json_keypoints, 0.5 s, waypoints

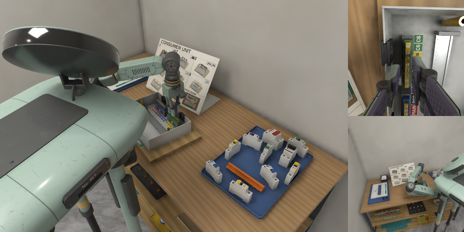R 601 -9 112, 0 0 -100, -90 43 0, 18. Base. Camera -183 -508 829, 65 42 -63, 51 -86 -4
{"arm": {"points": [600.7, -9.1, 231.9, 618.0, -17.2, 111.9, 583.9, -1.1, 111.8]}, "base": [0.0, 0.0, 0.000]}

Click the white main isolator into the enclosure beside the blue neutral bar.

{"arm": {"points": [631.7, -122.1, 253.3, 672.6, -124.4, 133.4, 591.3, -120.5, 133.2]}, "base": [0.1, 0.1, 0.000]}
